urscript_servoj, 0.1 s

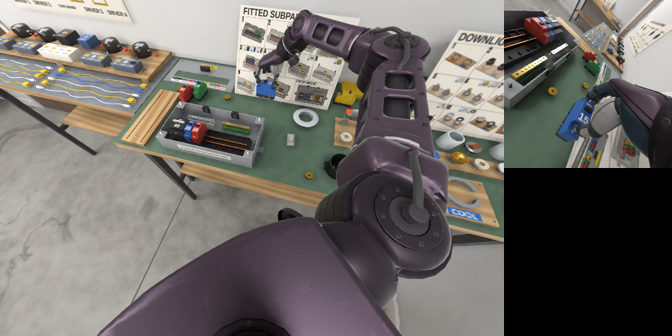R joints 93 59 -103 62 124 -55 -51, 576 -366 975, 0 -1 -100, 75 66 -1, 39, tips 13 12 105, 20 64 106, 5 64 105, -8 34 49, -18 34 44. Torso joints 677. Base. Camera 107 -36 1379, 41 -23 -88, -50 -87 0
servoj([1.6205, 1.0377, -1.7961, 1.0736, 2.1612, -0.9598, -0.8843])
rq_move(131)
set_thumb([0.013, 0.012, 0.105])
set_index([0.020, 0.064, 0.106])
set_middle([0.005, 0.064, 0.105])
set_ring([-0.008, 0.034, 0.049])
set_little([-0.018, 0.034, 0.044])
set_torso([0.677])
set_base([0.000, 0.000, 0.0000])

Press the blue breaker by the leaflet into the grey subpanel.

servoj([1.7859, 1.0973, -1.9392, 1.4301, 1.8331, -0.7838, -0.2406])
rq_move(177)
set_thumb([0.014, 0.027, 0.103])
set_index([0.019, 0.056, 0.104])
set_middle([0.005, 0.057, 0.103])
set_ring([-0.009, 0.035, 0.047])
set_little([-0.018, 0.035, 0.043])
